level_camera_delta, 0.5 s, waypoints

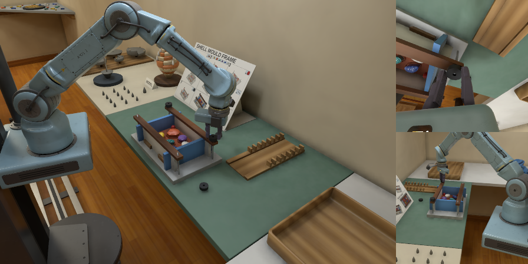R 68 532 796, 0 100 2, 95 1 -30, 29. Base. Camera 657, 0 55 84, 100 0 0

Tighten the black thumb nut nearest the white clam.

R495502487499563502471 B500500500
